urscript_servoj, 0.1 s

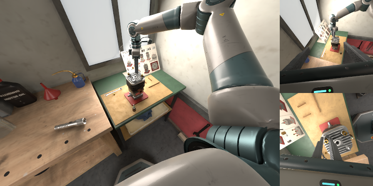R joints 118 33 -125 85 -65 74 154, 682 -258 253, 0 0 -100, -92 39 0, 21. L joints 100 53 -32 113 -69 89 18, 488 203 650, 47 -71 -52, -84 -55 -1, 128. Torso joints 718. Base. Head -24 47. Camera 129 -32 643, 62 -28 -73, -41 -91 0
servoj([2.0556, 0.5779, -2.1882, 1.4813, -1.1288, 1.2960, 2.6907]) # right
rq_move(213) # right
servoj([1.7376, 0.9228, -0.5557, 1.9794, -1.2049, 1.5469, 0.3196]) # left
rq_move(0) # left
set_torso([0.718])
set_base([0.000, 0.000, 0.0000])
set_head([-0.4271, 0.8174])

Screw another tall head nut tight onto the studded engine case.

servoj([2.0214, 0.5997, -2.1191, 1.4803, -1.1695, 1.3367, 2.1400]) # right
servoj([1.7395, 0.9219, -0.5560, 1.9774, -1.2047, 1.5481, 0.3195]) # left
set_torso([0.717])
set_base([0.000, 0.000, -0.0002])
